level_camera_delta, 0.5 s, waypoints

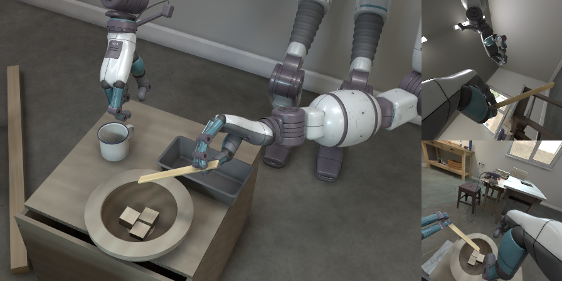R -132 787 862, 23 97 -10, -41 0 -91, 27, tips 24 25 133, 25 91 135, 8 54 93. L 26 834 747, -54 27 -80, 60 79 -14, 0, tips 22 -48 153, 30 -67 154, 6 -68 154. Camera 1483, 4 71 70, 100 -5 0

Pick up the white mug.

R500500501500500500501t500500500i500500500m500500500 L521500472498498481500t503479492i499512495m500509496
